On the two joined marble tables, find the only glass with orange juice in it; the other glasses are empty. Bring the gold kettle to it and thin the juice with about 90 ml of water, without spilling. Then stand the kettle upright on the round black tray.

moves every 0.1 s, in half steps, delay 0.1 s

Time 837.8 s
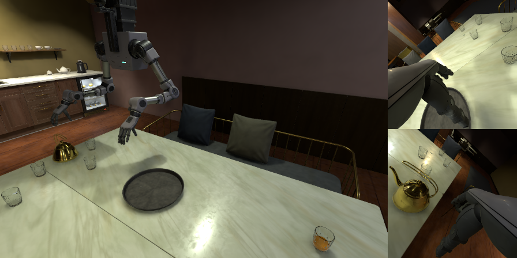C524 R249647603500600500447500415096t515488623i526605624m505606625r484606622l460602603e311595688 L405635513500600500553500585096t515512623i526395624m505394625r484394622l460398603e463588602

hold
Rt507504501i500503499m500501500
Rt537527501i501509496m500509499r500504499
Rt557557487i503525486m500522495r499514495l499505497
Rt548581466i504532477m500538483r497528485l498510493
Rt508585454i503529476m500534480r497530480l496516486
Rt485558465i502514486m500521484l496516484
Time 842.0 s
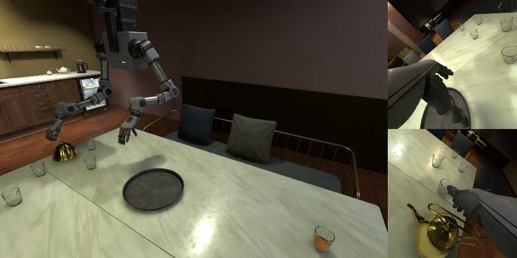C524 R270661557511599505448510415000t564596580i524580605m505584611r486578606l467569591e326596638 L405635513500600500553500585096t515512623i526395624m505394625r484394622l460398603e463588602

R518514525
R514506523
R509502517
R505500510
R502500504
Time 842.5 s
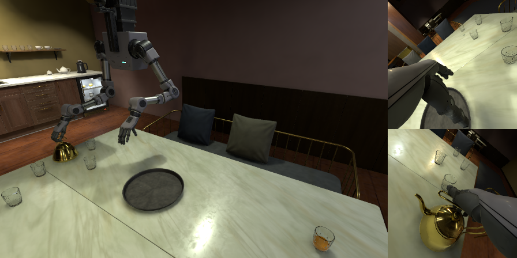C524 R274665563511599505448510415000t564596580i524580605m505585612r486578606l467569591e330597643 L405635513500600500553500585096t515512623i526395624m505394625r484394622l460398603e463588602

Rm500497499
hold
Ri500495498r500495498l501496498
R502498502i499487493m500498499r501486492l502489493
R502496502i499487493r501487492
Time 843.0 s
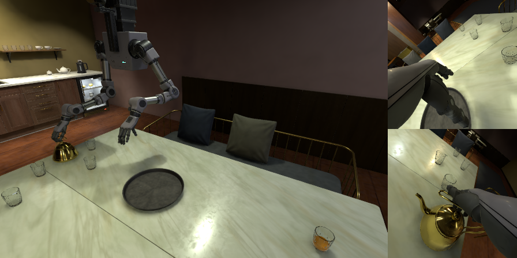C524 R274665563511599505448510415000t564596580i524579604m505586611r486577605l467568591e330597643 L405635513500600500553500585096t515512623i526395624m505394625r484394622l460398603e463588602

Ri499488492m500499500r501488491l500501501
R500494500i499490491r501490490
R500488500i500492490r501491490
R500482500i500494490r500493489
R498470498498500500500i500501501r500494489
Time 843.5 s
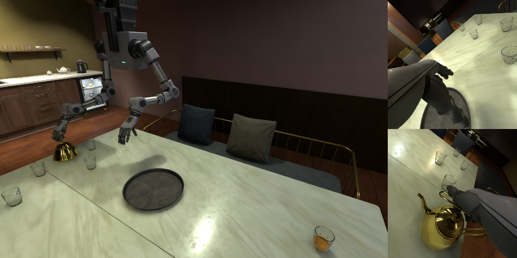C524 R275664564511599505448510415000t564596580i523560591m505584611r488557589l468565589e330597644 L405635513500600500553500585096t515512623i526395624m505394625r484394622l460398603e463588602

R496452494496500502500i500499499m500494495r500499499l501497497
R496440494494500502500t499500500i500499499m500493495r500500499
R494426496494500502500t497501500i500499498m500494496r500499499l501497498
R494420498494500502500t496502499i500498498m500495497r500499498l501497498
R490420501494500502500t495502499i500498497m500495497r500499498
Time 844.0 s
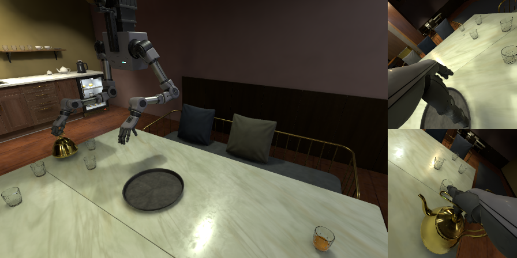C524 R275655564511599504448509415000t563596580i522558590m505578606r488552583l468563587e333597644 L405635514500600500553500585096t515512623i526395624m505394625r484394622l460398603e463588602

R485424509496502500500t495502499m500495497r500499498l501497498
R477426514t496502499m500496497
R471424518496502502500t497502499
R466424523496502502500t497501499i500499498m500498499r500499498
R460426529i500499498m500498499
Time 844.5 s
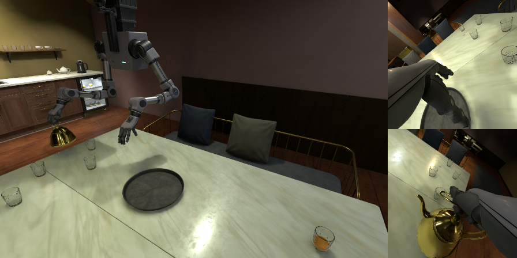C524 R270633567511599500447506416000t556599578i522557589m505570601r488550582l469560586e331598646 L405635513500600500553500585096t515512623i526395624m505394625r484394622l460398603e463588602

R456424530500502502500
R458428529500504502500m500498499r500499498l500499499
R464436525m500498498
R472448520500502500500
R475456518i500499498m500498498r500499498
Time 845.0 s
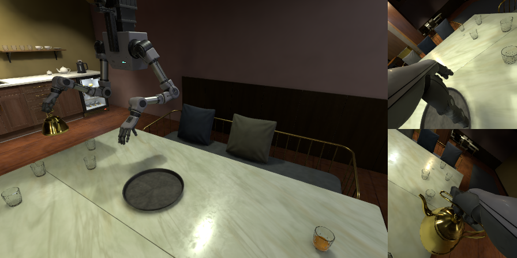C524 R260616575511599499445505417000t554600577i522556589m505567600r488548580l469560585e317598650 L405635513500600500553500585096t515512623i526395624m505394625r484394622l460398603e463588602

R483468511i500499498
R488478505m500498498
R494486500i500499498r500499498
Rm500498498
Rl500499499
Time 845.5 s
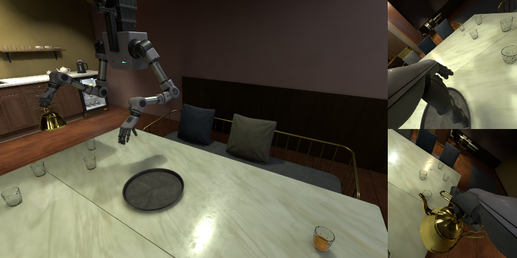C524 R257610577511599499444506417000t554600577i522556588m505565597r488547579l469560585e310598652 L405635513500600500553500585096t515512623i526395624m505394625r484394622l460398603e463588602

R498494500498502502500m500498498
Ri500499498r500499498
R498492498498500504500i500499498m500498498
hold
Ri500499498m500498498
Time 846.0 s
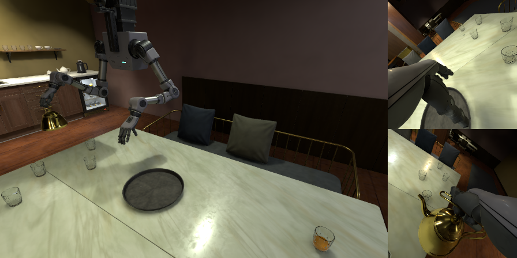C524 R257610578511599499444505418000t554600577i522555588m505562594r488546577l469559585e311598653 L405635513500600500553500585096t515512623i526395624m505394625r484394622l460398603e463588602

hold
Rm500499498
Ri500499498m500499498
R496492498m500499498
Rm500499498r500499498
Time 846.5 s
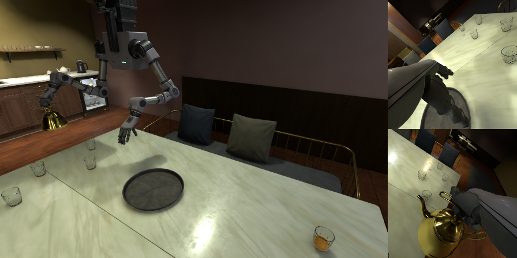C524 R257610578510599499444505417000t554600577i522554588m505560591r488546577l469559585e311598653 L405635513500600500553500585096t515512623i526395624m505394625r484394622l460398603e463588602

Rm500499498
Rm500499498l500499499
Ri500499498m500499498
Rm500499498 B501501502
Rm500499498 B503505509
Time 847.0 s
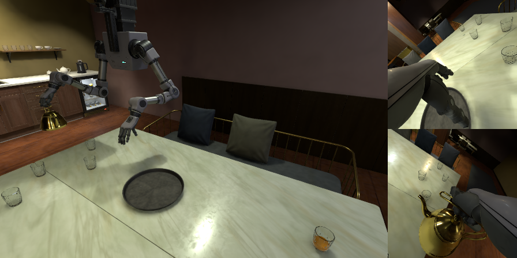C524 R256610577510599499444505417000t554600577i522554588m505559589r488545576l469559584e311598652 L405635513500600500553500585096t515512623i526395624m505394625r484394622l460398603e463588602

Ri500499498m500499498 B507511520
B511517531
Ri500499497m500499498r500500498l500499499 B514522540
B517527548
Ri500499498 B519532557
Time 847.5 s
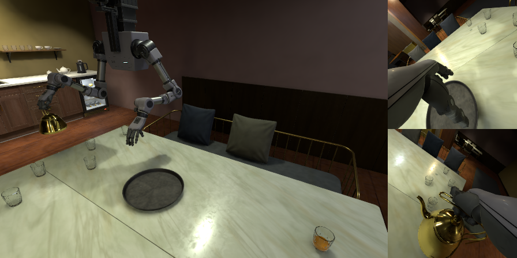C524 R266610560510599500451505413000t554600577i522553587m505558588r488545575l469558584e314598639 L420635509500600500546500589096t515512623i526395624m505394625r484394622l460398603e470588602

Ri500499498m500499498 B521537565
B523540570
Rm500499498r500500498l500499499 B524541573
Ri500499498 B525543577
Ri500499498 B526544579
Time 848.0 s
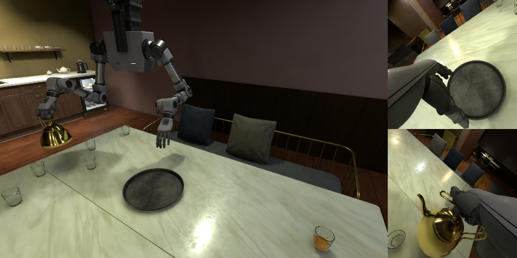C524 R302610514510599502474505403000t554600577i522552585m505557587r488544574l469558584e329598603 L464635504500600500522500598096t515512623i526395624m505394625r484394622l460398603e490588606

B526545578
Rm500499498 B525544578
Ri500499498 B524542575
Ri500499498r500500498l500499499 B523540572
Rm500499498 B522537566
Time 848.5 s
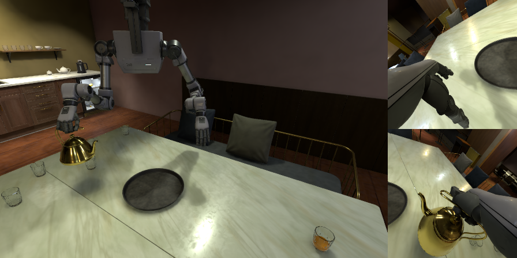C524 R353610477509599505501505400000t554600577i522551584m505556586r488544573l469557583e358598567 L512635510500600500495500600096t515512623i526395624m505394625r484394622l460398603e510588617

Ri500499498 B520533559
B517528550
Ri500499498m500499498 B514523541
Ri500499498r500500498 B511518532
B508513523
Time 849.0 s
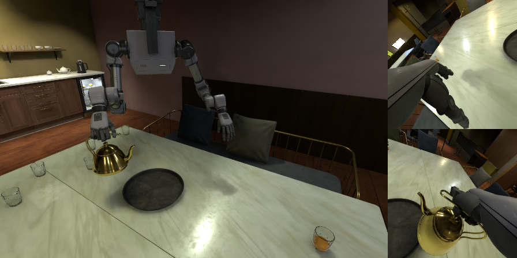C524 R405610457508599507525505403000t554600577i522550583m505556586r488544573l469557583e384598547 L551635527500600500471500596096t515512623i526395624m505394625r484394622l460398603e523588629

B504507512
Ri500499498m500499498 B503502506
Ri500499498r500500498 B507500508
B514501518
Rm500499498l500499499 B523502529
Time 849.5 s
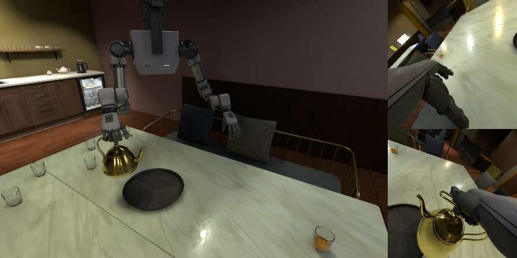C524 R417610453507599508531505405000t554600577i522549582m505555585r488544572l469556582e391598542 L559635532500600500466500594096t515512623i526395624m505394625r484394622l460398603e525588631

Ri500499497m500499498r500500499 B531504539
B539505548
Rr500500498 B545506556
Ri500499498m500499498 B550507563
B554508568
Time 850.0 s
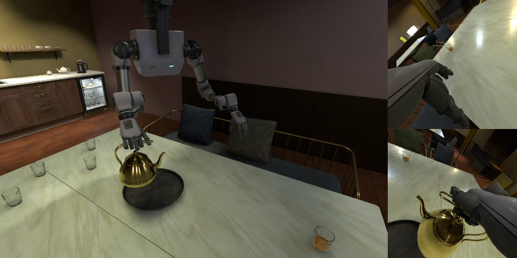C524 R447610435506599508545505411000t554600577i522548581m505554584r489543571l470555581e408598519 L575635535500600500452500588096t515512623i526395624m505394625r484394622l460398603e526588628

R504492500500500500500l500499499 B558509573
Rm500499498r500500498 B561510577
B559514577
B559517579
B561515579
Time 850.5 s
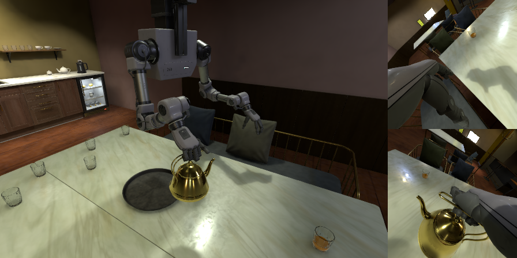C524 R501610417504599510566505425000t554600577i522547580m505553584r489543571l470555581e447598486 L600635545500600499431500573096t515512623i526395624m505394625r484394622l460398603e530588624

Rm500499498l500499499 B560511576
B557509571
Ri500499498r500500498 B552508566
Rm500499498 B548507561
B542506554
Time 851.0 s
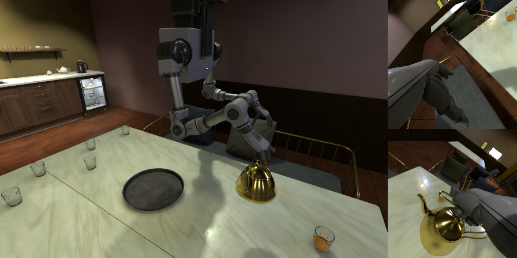C524 R572610417500599511586505449000t554600577i522547580m505552584r489543570l470554580e494598466 L627635569500600500412500548096t515512623i526395624m505394625r484394622l460398603e535588622

B535504546
Ri500500497l500499499 B527503535
Rm500499498r500500498 B520502525
R498492494498500500500i500499498 B513501515
B505501506
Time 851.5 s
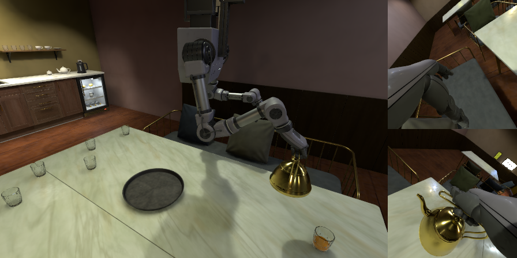C524 R607610424499599511593505463000t554600577i522546578m505552583r489542569l470554580e522598460 L637635583500600500406500533096t515512623i526395624m505394625r484394622l460398603e537588620

hold
Rm500499498
Rr500500498
Rm500499498
Ri500500498
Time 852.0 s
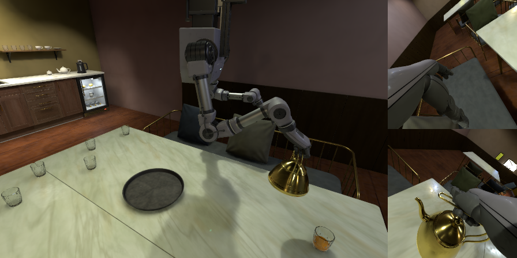C524 R609610425498599511593506464000t554600577i522545578m505551582r489542569l470553579e524598460 L637635584500600500405500532096t515512623i526395624m505394625r484394622l460398603e538588620

hold
Rm500499497l500499499
hold
hold
R502494500
